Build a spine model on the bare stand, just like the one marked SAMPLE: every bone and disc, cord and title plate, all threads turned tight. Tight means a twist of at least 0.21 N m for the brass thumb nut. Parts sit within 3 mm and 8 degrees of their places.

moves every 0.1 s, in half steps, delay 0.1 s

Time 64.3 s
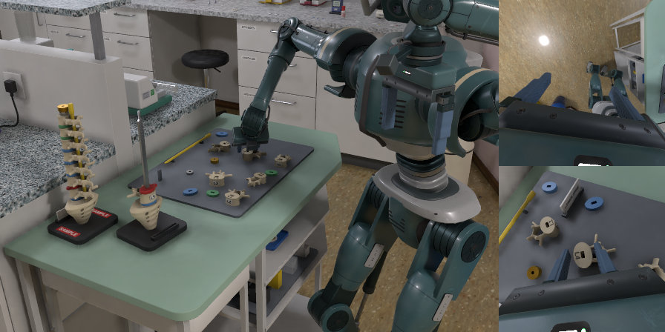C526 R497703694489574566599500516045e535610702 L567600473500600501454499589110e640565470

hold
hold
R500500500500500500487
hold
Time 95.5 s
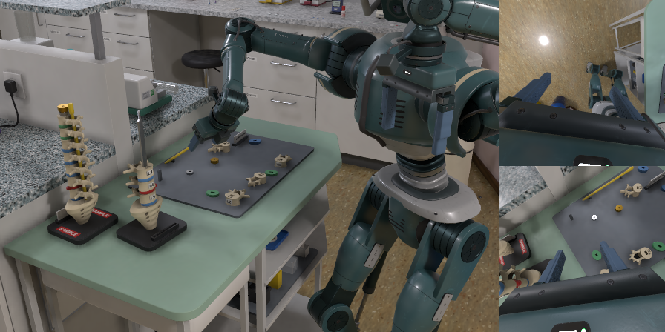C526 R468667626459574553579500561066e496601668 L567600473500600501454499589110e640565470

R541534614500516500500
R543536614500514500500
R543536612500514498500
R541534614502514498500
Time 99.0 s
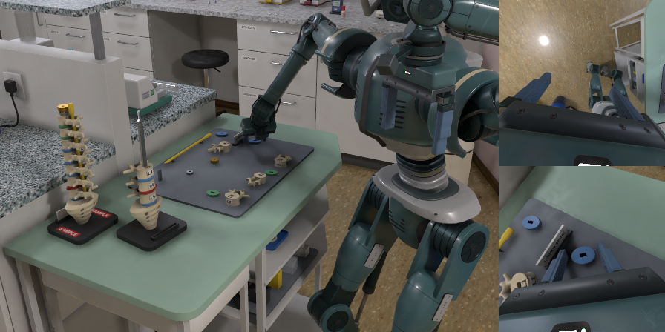C526 R503707726486575565598500521053e555608707 L567600473500600501454499589110e640565470

hold
hold
hold
R500482500
R496464496
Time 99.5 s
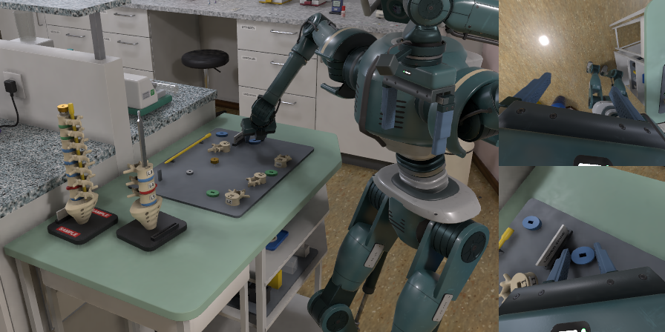C526 R503707726486575565598500521045e555608707 L567600474500600501454499589110e640565470

R482450484500498500500
R462448467500494500500
R439448451502492500500
R421450436502488500500
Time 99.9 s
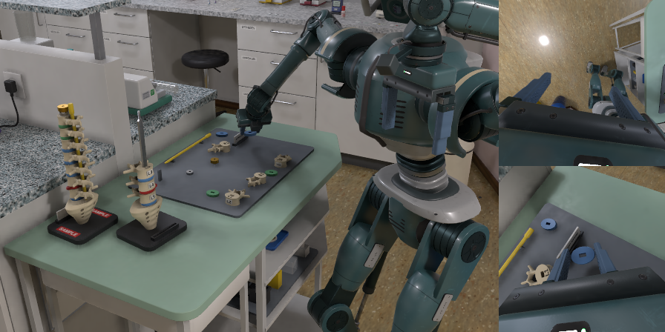C526 R497697721484575565597500524045e558605707 L567600473500600501454499589110e640565470

R412452427500486500500
R412452425500486500500e443520491
R410452425500488500500e439522489
R410452427500488500500
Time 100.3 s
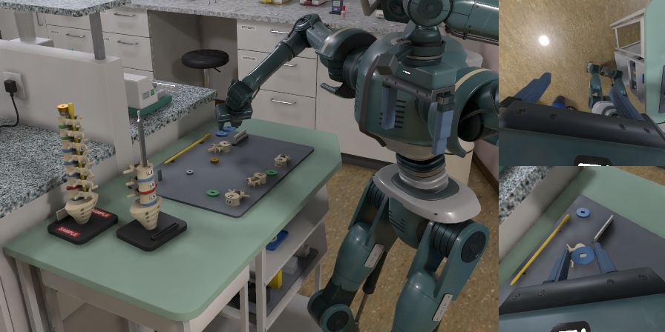C526 R479686705478574563594500533045e548608706 L567600474500600501454499589110e640565470

R412454427500486500500
R412452425500486500500
R412452425500486502500
R410452425500486502500
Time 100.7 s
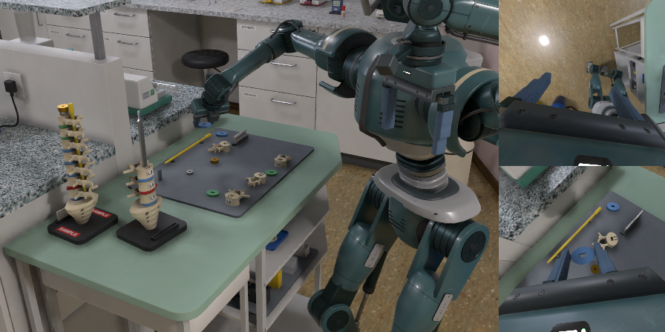C526 R460676689472575560591500542045e533611701 L567600474500600501454499589110e640565470

R412452427502486500500
R412452425502486500500
R419452420500486500500
R429450415500486502500e434490446
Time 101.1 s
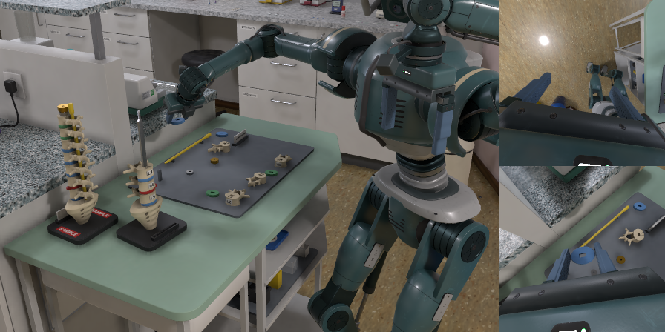C526 R441666672466574558586499551045e517612692 L567600474500600501454499589110e640565470

R446448411500488502500e442486447
R457446404500486502500e447486441
R472446396500486500500e452486442
R485444391500486500500e456482442
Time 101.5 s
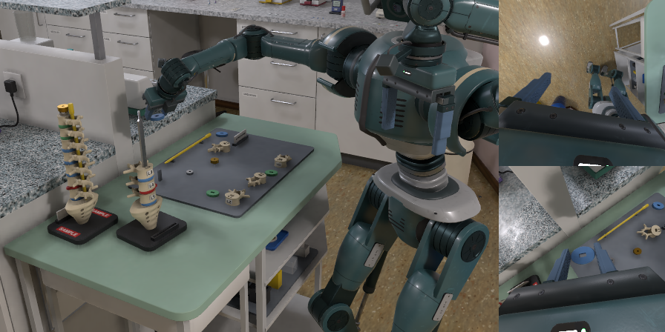C526 R430655653460574554581500559045e504610680 L567600474500600501454499589110e640564470

R491444390500486500500e459482439
R491444388500486502500e460474431
R493446388500488502500e463474425
R493442388500486500500
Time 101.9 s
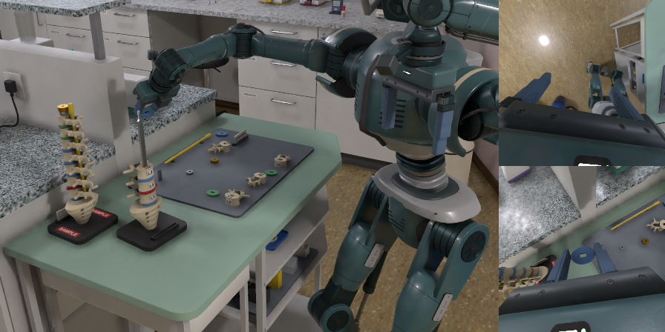C526 R428643629455574550574500567045e495605667 L567600474500600501454499589110e640564470

R493442388500486500500
R493446390500486500500
R493446392500488500500
R494450399500488500500
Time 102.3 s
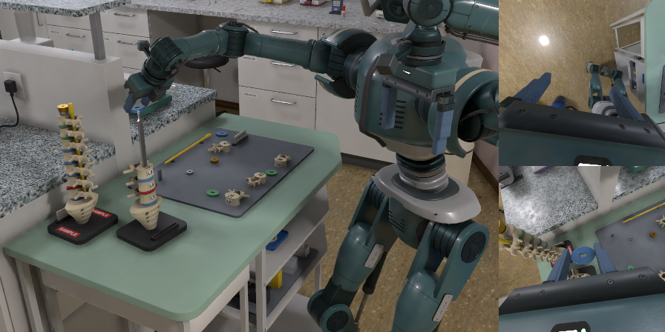C526 R427631605450574545567500574045e489600649 L567600473500600501454499589110e640565470

R494456411500490500500
R496464429500490502500
R497478453
R497486473500496500500
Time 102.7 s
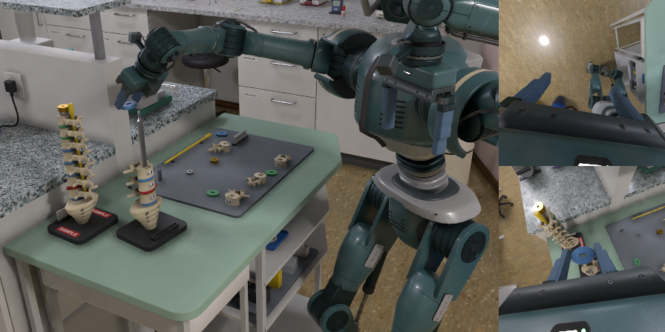C526 R426622587447574541562500579045e487595633 L567600473500600501454499589110e640565470

R497494488500498500500
hold
hold
R500500502
hold
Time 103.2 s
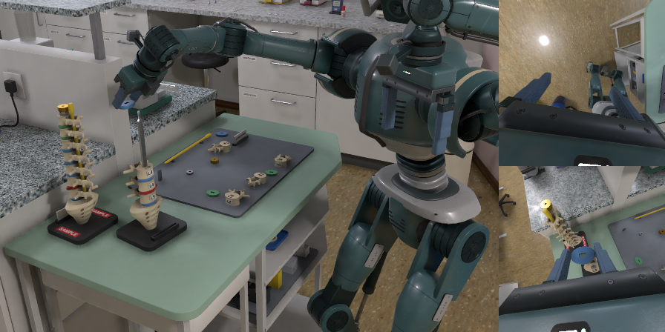C526 R426621585447574541561500579045e488594629 L567600474500600501454499589110e640565470

hold
hold
R516502500e501488508
R530502498498500498500e504480515
R533504496e505484513
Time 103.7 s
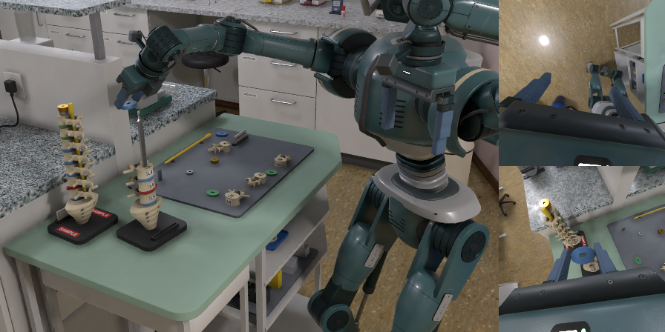C526 R428621585447574541561500579045e488593630 L567600473500600501454499589110e640565470

R527508497e503490510
R516510498e502492504
R506512501e502494504
R500512500e502494500
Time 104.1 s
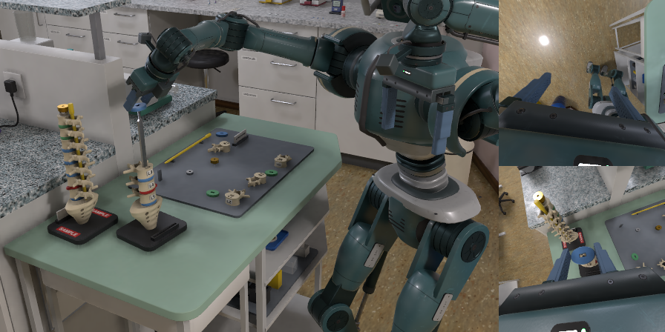C526 R433623584447575540561500579045e488590632 L567600474500600501454499589110e640564470

R500510500e502492500
R500508498
R500504500
hold
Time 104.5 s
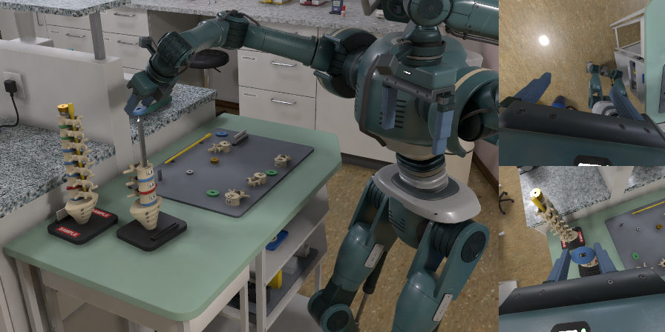C526 R433625584447575540561500579045e489589632 L567600473500600501454499589110e640565470

hold
R500510500
R500524500
R500542500
R500556500
